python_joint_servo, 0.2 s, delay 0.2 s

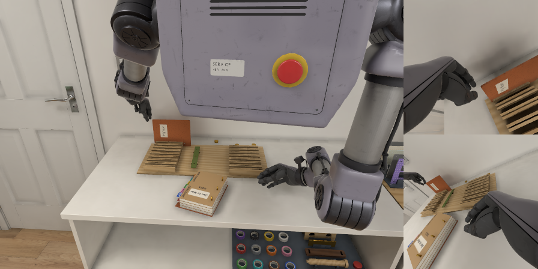R joints -12 -5 92 59 -59 -6, 353 -31 82, -19 86 -47, 98 13 -15, 4, tips 15 37 125, 21 57 125, 5 57 125, -12 57 122, -30 58 110. L joints 41 28 37 43 -48 -20, 620 535 161, 3 -17 -99, -99 -16 -1, 9, tips 15 -35 124, 21 -59 125, 5 -59 126, -11 -40 66, -27 -37 59. Torso joints 713. Base. Camera -479 -27 690, 86 23 -46, 25 -97 -2
right.servo_j([-0.215, -0.084, 1.614, 1.026, -1.037, -0.104])
right.gripper.move(0.004)
right.move_thumb(0.015, 0.037, 0.125)
right.move_index(0.021, 0.057, 0.125)
right.move_middle(0.005, 0.057, 0.125)
right.move_ring(-0.012, 0.057, 0.122)
right.move_little(-0.030, 0.058, 0.110)
left.servo_j([0.707, 0.497, 0.644, 0.752, -0.844, -0.347])
left.gripper.move(0.009)
left.move_thumb(0.015, -0.035, 0.124)
left.move_index(0.021, -0.059, 0.125)
left.move_middle(0.005, -0.059, 0.126)
left.move_ring(-0.011, -0.040, 0.066)
left.move_little(-0.027, -0.037, 0.059)
torso.move(0.713)
base.move(0.000, 0.000, 0.000)

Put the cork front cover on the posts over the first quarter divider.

right.move_middle(0.005, 0.056, 0.125)
right.move_little(-0.031, 0.058, 0.110)
left.servo_j([0.665, 0.464, 0.714, 0.695, -0.848, -0.270])
left.move_little(-0.027, -0.038, 0.060)
